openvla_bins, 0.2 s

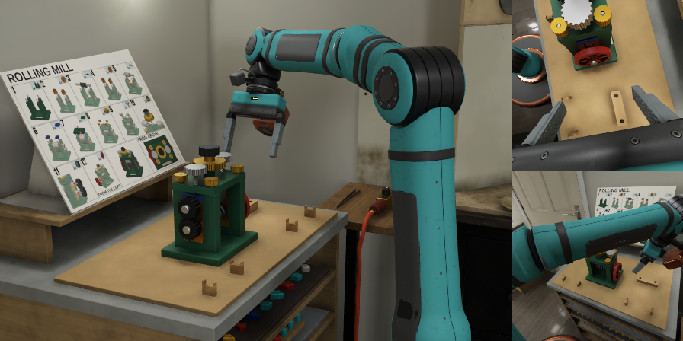R -13 -46 1680, -18 98 -12, -90 -11 42, 100. Camera 576, 0 -96 -27

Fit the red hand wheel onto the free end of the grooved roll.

done
